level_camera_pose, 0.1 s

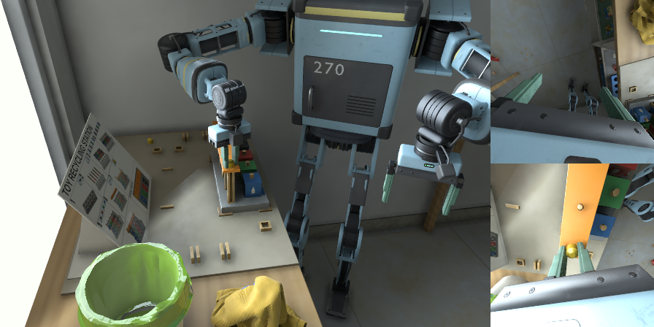R -40 590 936, 0 100 0, 84 0 54, 21. L 367 503 641, 0 100 0, -94 0 35, 110. Base. Camera 771, 0 54 84, 100 -1 0
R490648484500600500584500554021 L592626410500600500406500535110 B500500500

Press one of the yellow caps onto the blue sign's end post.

R490648484500600500584500554037
